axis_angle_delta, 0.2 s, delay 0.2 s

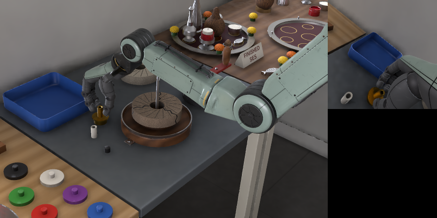R 379 -614 50, 0 0 -100, 33 -94 0, 25, tips 20 34 149, 31 78 150, 8 78 150, -13 48 78. Base. Camera 871 519 854, -44 -71 -55, -86 50 4

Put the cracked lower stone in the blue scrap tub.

position: 0.0 0.0 2.3; thumb: 0.0 0.0 0.0; index: 0.0 0.0 0.0; middle: 0.0 0.0 0.0; ring: 0.0 0.0 0.1
base: 0.0 0.0 0.0
